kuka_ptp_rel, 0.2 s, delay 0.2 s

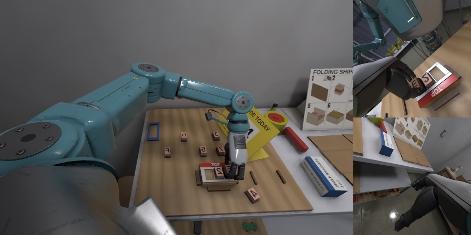R joints 20 36 -7 116 29 -86 20, 487 -316 83, 0 0 -100, 100 0 0, 96, tips 15 -12 123, 21 106 124, 4 106 125. L joints 87 41 -97 89 122 -74 -89, 421 156 92, 0 0 -100, 62 78 0, 29, tips 15 -24 124, 20 -67 125, 4 -68 125. Torso joints 347. Base. Head 49 41. Camera 110 64 552, 49 58 -65, 76 -65 0

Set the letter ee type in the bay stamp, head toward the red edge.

L: PTP_REL {A1 0.03, A2 -0.01, A3 0.02, A4 -0.07, A5 0.04, A6 -0.07, A7 -0.03}
L: GRIP(13.9)
